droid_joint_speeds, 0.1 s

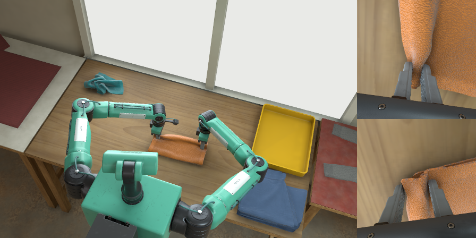R joints 76 27 -89 80 -97 86 -39, 639 -129 19, -10 -1 -99, -99 -5 10, 36. L joints 82 29 -99 91 83 -77 -24, 606 115 21, -1 0 -100, -100 -5 1, 13. Torso joints 607. Base. Camera -481 -323 1780, 56 17 -81, 33 -94 3

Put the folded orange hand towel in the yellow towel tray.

[-0.01, 0.03, 0.01, 0.05, 0.01, -0.01, 0.02, 0.73, 0.00, 0.00, 0.00, 0.00, 0.00, 0.00, 0.00, 0.94, 0.000, 0.000, 0.000, 0.00]
